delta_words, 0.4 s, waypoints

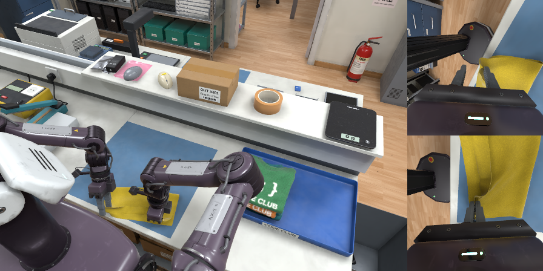R -171 952 503, -9 100 1, 18 0 98, 2. L -371 927 530, 2 88 -47, 10 46 88, 41. Base. Camera 975, -1 72 70, 100 1 0

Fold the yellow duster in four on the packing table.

R close 2 L down 4 near 1 tipaway 5 close 11 B500500500
